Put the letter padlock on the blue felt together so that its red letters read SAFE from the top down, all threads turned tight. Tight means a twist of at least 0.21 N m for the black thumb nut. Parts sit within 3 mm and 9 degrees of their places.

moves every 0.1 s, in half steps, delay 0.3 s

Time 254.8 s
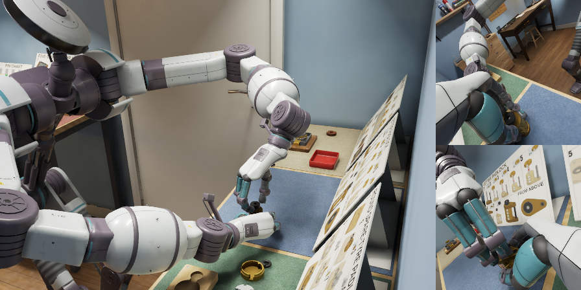C523 R516671512504545589600499496030t522531653i529582655m506581654e394608417 L517657512499600499556501583034t521470653i534415654m509415654e513585637

Rt504526493i499483495m500493498 L500498500496436500500e484448528
Rt504525493m500494498 L498502501497444499500
Rt504526493 L500498500498450497500
Rt505529491i500480493m501492497 L500498500499450498500e492472507
Rt505532489i500478492m501491496 L500498500499450498500
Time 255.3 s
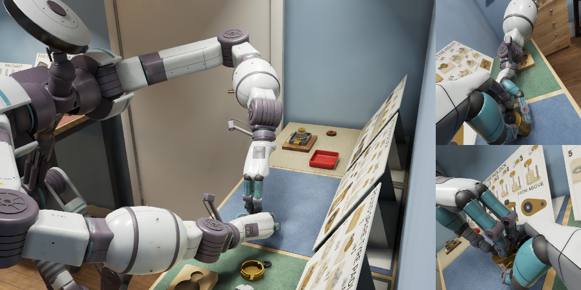C523 R516671512504545589600499496030t521531653i529582655m505581654e394608417 L517657512499600498505502600033t522469653i534415654m509415654e509573647

Rt505534488i500477492m501490496 L500500500499448498500
L500500500499446498500
Rt505534489 L500498500499444498500e504500484
L500498500501440497500
L499498498501428497500
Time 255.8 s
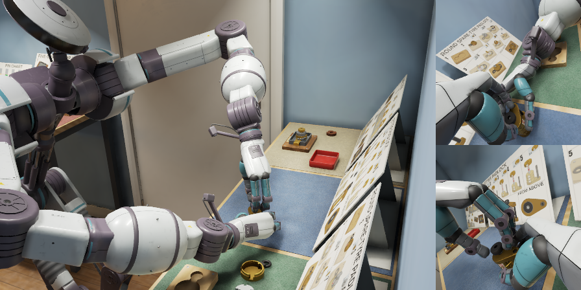C523 R516671512504545589600499496029t521532653i530581655m506581654e394608417 L517657512501600497459503591033t522469653i534415654m509415654e508569647

Rt505531490i499479493m500492497 L499500498501418497500e516496432
Rt505528492i499481494m500493498 L501500497501406497500
Rt504526493i499483495m500494498 L501498497501396497500e516484381
Rt505529491i500481494m501493498 L499500498502390496500
Rt505533490i500478493m501491497 L499502498503388498500e508500365
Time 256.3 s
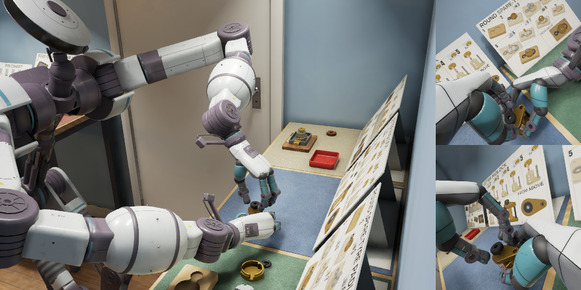C523 R516671512504545589600499496029t521531653i530581655m505581654e394608417 L517657512502600498410502543033t522469653i534415654m509415654e511569634

Rt505534489i500477492 L499506498504398500500t500498500i500503500m500504500
L499504498506420499500t500494500i500506500m500505500e501510411
Rt505528492i499481494m501493498 L498502501506448499500t500491500m500505500
Rt504524493i499484495m500494498 L498500501t500497500i500504500m500505500
Lt500503500i500504500m500505500
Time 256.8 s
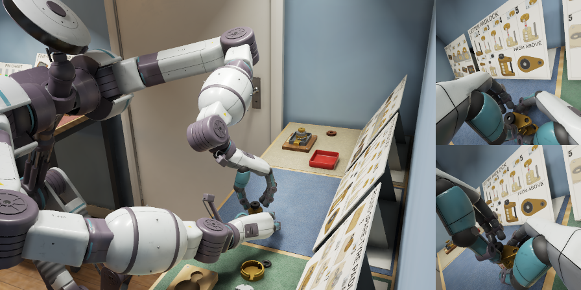C523 R516671512504545589600499496029t522532653i530581655m506581654e394608417 L517658512502600500411502454028t522467653i534418654m509418655e513570606

L501500502502500499500t500499500i499500500m500501500
Rt504526492i499482494 Lt500493498i499502499m500501498
Rt505529491i499480493m501492497 Lt501486497i499504499m499503498
Rt505534489i499477492m501490496 L500500500500512500500t501485496i499505498m499505497
Rt505533489 L502500499500534500500i499506498m499506498
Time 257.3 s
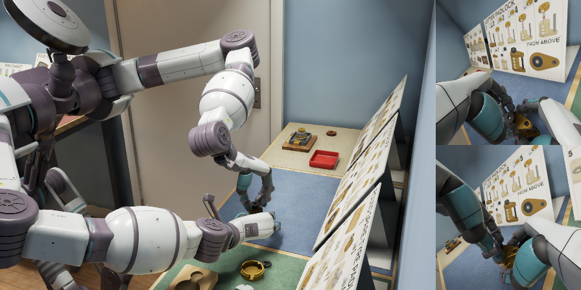C523 R516671512504545589600499496030t522532653i530582655m505582654e394608417 L517658512502600502416503446020t522464653i533422654m509423654e513570603

L500500500500564500500i499507498e501486560
L501500502500592500500t501487497
L501500502498608501500e494490620
Rt504527492i500480494m501492498 L501502502498612501500
Ri500481494 L501502502498608501500e486510629
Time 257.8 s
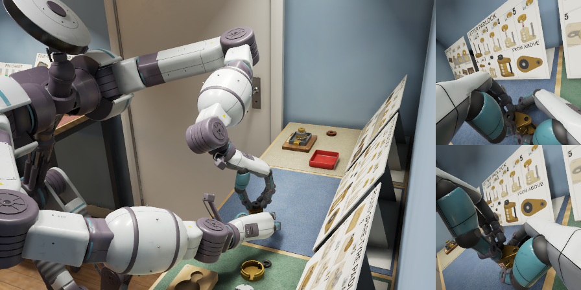C523 R516671512504545589600499496029t522532653i529582655m506581654e394608417 L517658511503600502400503497018t522462653i533423654m508424653e513568614

Rt504530491i500479493m501491497 L501500502498600501500
Rt505533489i499476492m500490496 L500502500497592502500e481500586
L500502500497578502500e483486557
Rt505530491i499479493m500491497 L500502500497564502500
Rt505533489i500477492m501490496 L500502500498556504500e490484522
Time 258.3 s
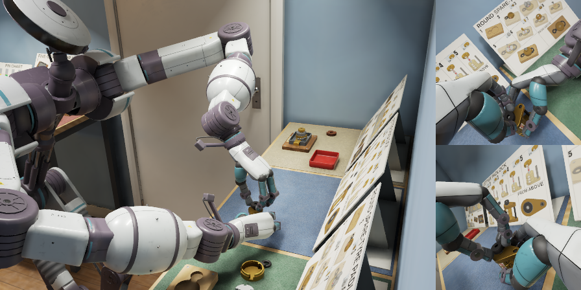C523 R516671512504545589600499496029t522532653i530582655m506582655e394608417 L517658511503600500431502573018t522462653i533424654m508424653e510568641

L502502499498556504500
L502500499498552501500
L502502499498550501500e504530511
L502502499499548503500
L502502499499548503500
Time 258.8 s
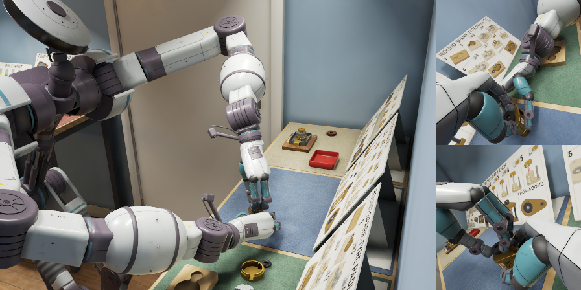C523 R516671512504545589600499496029t521532653i529582655m505581654e394608417 L517658512502600498482503598018t522462653i533424654m508424653e507564646

L499502498499550503500t500486496m501504499
L499502498499556503500
L499502498498562501500
L499502498498566501500e515544463
L499502498501576502500
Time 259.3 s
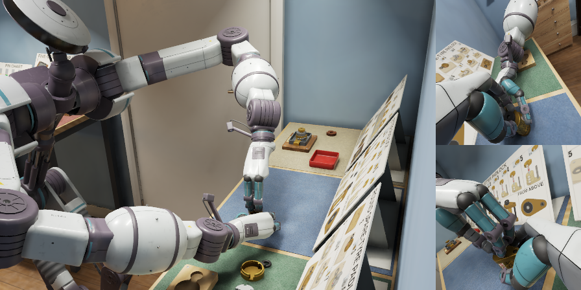C523 R516671512504545589600499496029t521532653i529582655m505581654e394608417 L517658512500600497530503595018t522462653i533424654m509424654e510577646

L499502498503592501500e522538415
L499502498501604502500e521530394
L498502497504610502500e516518379
L498500497504612502500e509506371
L498500497504614500500
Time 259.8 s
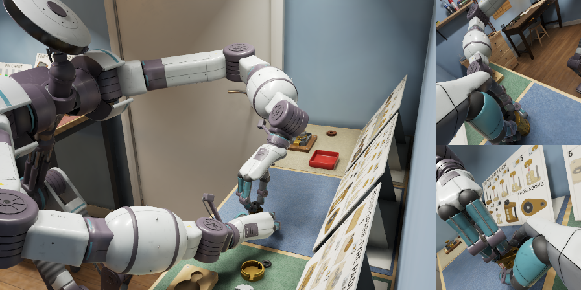C523 R516671512504545589600499496029t521532653i529581655m505581654e394608417 L517658512498600497585503553018t521462653i533424654m509424654e514588630

L497500499504602500500e498498394
L497500499504580500500
L497498499504552500500t500493498i500503499m500502499e494488447
Lt500499500i500499500m500500501
L498496501502494499500t500501500m500499500
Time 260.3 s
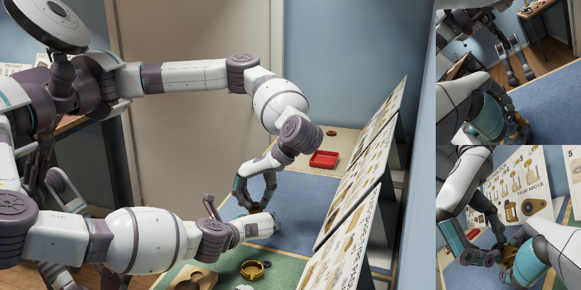C523 R516671512504545589600499496029t521532653i529581654m506581654e394609417 L517658512496600500593503464018t521462653i533424654m509424654e515589603

L498496501502466499500m500499500
L498494501500436500500i500499500m500498500e505504555
L498498501499408498500t500500499i500498500m500498500e504498589
L501498502497392499500t501503500i500495500m500495500
L501498502496388500500t501504500i500495500m500494500e495498624
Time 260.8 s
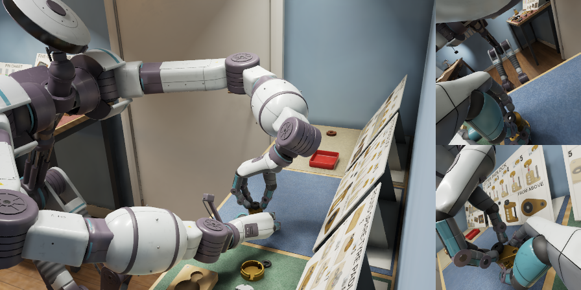C523 R516671512504545589600499496029t521532653i529581654m506581654e394608417 L517657511497600501598503478023t521466653i533422654m509422654e515588605

L499500503497388502500i500496500e487488624
L499498503496392500500t500501500
L500496500494402501500i500498500e479470601
Rt505532489m501492497 L498500501494416501500
Ri500478493 L500498500495428499500
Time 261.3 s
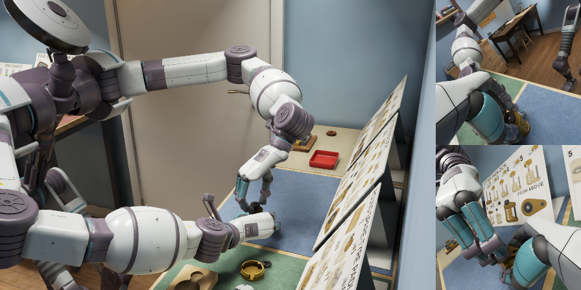C523 R516671512504545589600499496029t522532653i529581654m505581654e394608417 L517657511499600499564501577033t521469653i533416654m509416654e513585634

Rt505533489i500477492m501491497 L498500501496434498500e483454538
L498498501497440499500
L500496500497446499500e486440511
L500500500497450499500e490458506
L498500501499452498500e495490508
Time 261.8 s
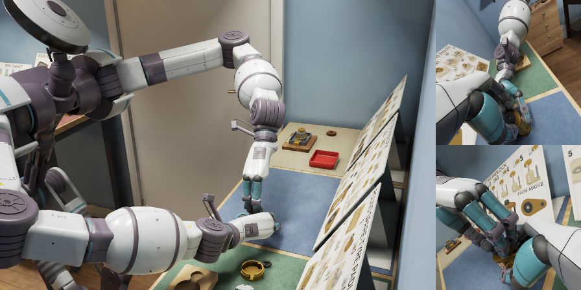C523 R516671512504545589600499496029t522532653i529582655m506581654e394608417 L517657511500600498511502599033t521469653i533415654m509416654e509574647

L498500501499450498500e500514512
L501498502499446498500
L500500500499444498500
L499498498501444497500
L499500498501438497500e510504466
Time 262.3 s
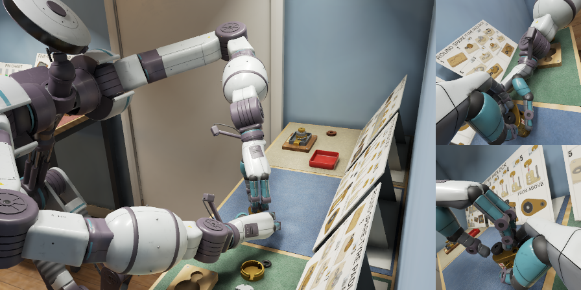C523 R516671512504545589600499496029t522532653i529581655m506581654e394608417 L517657512500600497465503594033t521469653i533415654m509416654e508570648

L502498499501426497500e513496448
L499500498501416497500
L499498498501404497500e518490401
L499500498501394497500e516488379
L499500498502388496500e512490363
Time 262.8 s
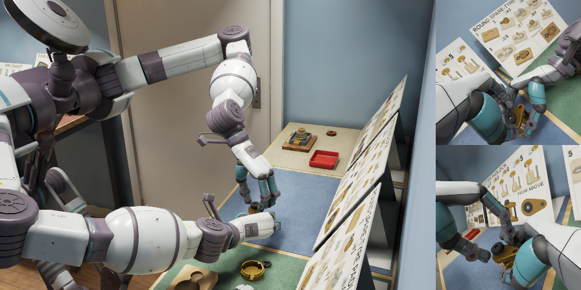C523 R516671512504545589600499496029t522532653i529581655m506581654e394608417 L517657512502600498412502547033t521469653i533415654m509416654e511571638

L497504499503388498500t500499500i500499500m500501500
L499504498506406499500t500496500i500503500m500504500e503508391
L497506499506430499500t500495500i500506500m500505500e495486413
L497502499503458498500i500510500m500505500e491474442
Lt500499500i500503500m500505500
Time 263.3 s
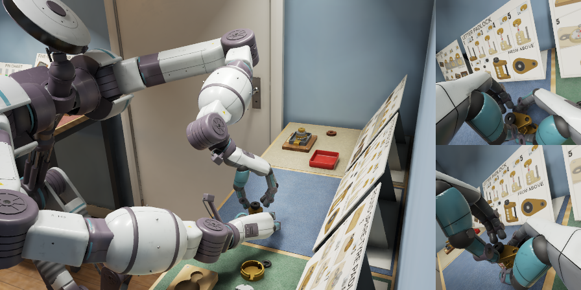C523 R516671512504545589600499496029t522532653i529581655m506581654e394608417 L517658512502600500407502462031t522468653i533415654m509417654e514572609

Lt500502500i500503500m500504500
L501500502503500501500t500497499i500499500m500501499
Lt501491498i500503499m499502498
Lt500493499i500501500m499501499
L500500500500520500500t500494499i500502500
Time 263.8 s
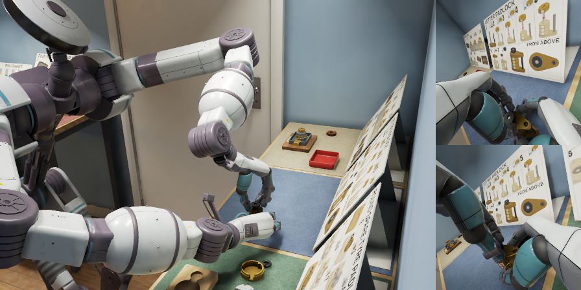C523 R516671512504545589600499496029t522532653i529582655m506582654e394608417 L517658512503600502416503446022t522465653i533422654m509423654e513568602

L502500499500544500500t500493498m500502499e500488535
L501500502500572500500t500492498i499504499m500503499
L501500502500598500500t500491498m500504499e498484602
Rt504530491i500479493m500492498 L501500502498610501500t500490497i499505498
Rt504533489i500477492m500491497 L501500502498612501500t501488497i499505498m500505498e490506632
